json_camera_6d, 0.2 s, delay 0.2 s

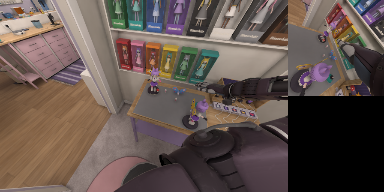R 340 7 528, 2 55 83, -38 -77 52, 25, tips 46 87 63, 22 120 82, 4 129 85, -15 121 82, -33 101 74. Base. Head -31 49. Camera 1492, 0 -65 -76
{"arm": {"position": [0.340, 0.007, 0.528], "rotation": [-0.925, 0.325, -0.198, -0.380, -0.767, 0.517], "gripper": 0.025, "thumb": [0.046, 0.087, 0.063], "index": [0.022, 0.120, 0.082], "middle": [0.004, 0.129, 0.085], "ring": [-0.015, 0.121, 0.082], "little": [-0.033, 0.101, 0.074]}, "base": [0.000, 0.000, 0.000], "head": [-0.535, 0.861]}

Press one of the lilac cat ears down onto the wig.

{"arm": {"position": [0.336, 0.022, 0.559], "rotation": [-0.995, -0.022, 0.100, 0.069, -0.865, 0.497], "gripper": 0.025, "thumb": [0.046, 0.087, 0.063], "index": [0.023, 0.120, 0.082], "middle": [0.004, 0.129, 0.085], "ring": [-0.015, 0.121, 0.082], "little": [-0.033, 0.104, 0.071]}, "base": [0.000, 0.000, 0.000], "head": [-0.537, 0.861]}
